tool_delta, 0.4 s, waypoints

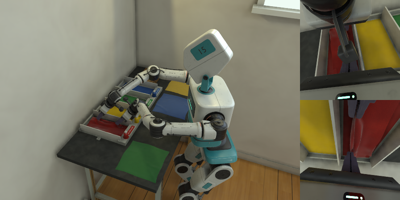R -345 1197 1388, -52 84 18, -38 -5 -92, 2. L -208 1197 1338, -59 78 20, 38 5 93, 2. Base. Camera 2058, 1 60 80, 100 -1 0

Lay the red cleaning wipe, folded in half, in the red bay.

R502498504500500500501 L497503503500500500498 B500500500
